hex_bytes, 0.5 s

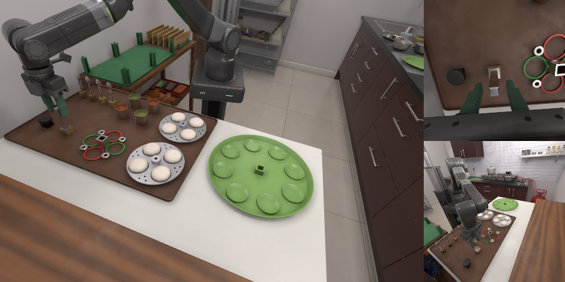R -456 450 589, 0 100 0, 94 0 -34, 40. Base. Camera 552, 7 67 74, 100 -10 0

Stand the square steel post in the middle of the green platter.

7F680187D7FB808806A24800800800
